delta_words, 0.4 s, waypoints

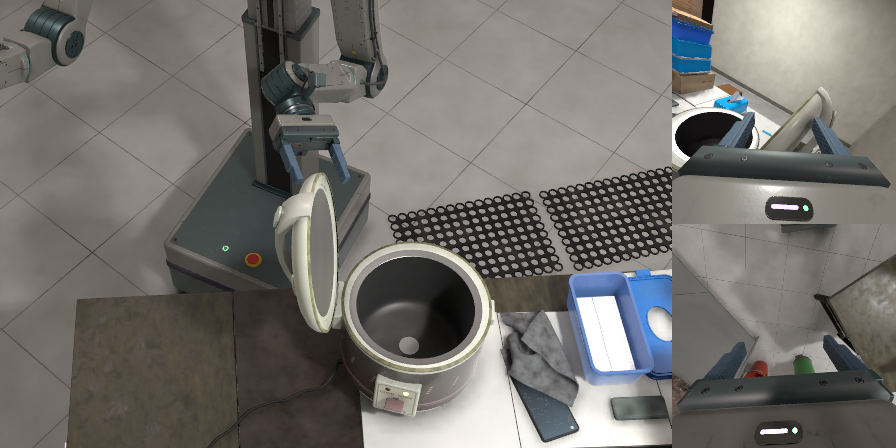R -684 1330 1062, 0 100 0, 90 0 -43, 110. L -4 1216 979, 32 10 -94, -87 -35 -34, 82. Camera 1662, 2 81 59, 100 -2 0

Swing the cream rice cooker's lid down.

R left 1 away 1 tipaway 0 L right 85 down 13 near 18 tipaway 1 ccw 5 tipleft 1
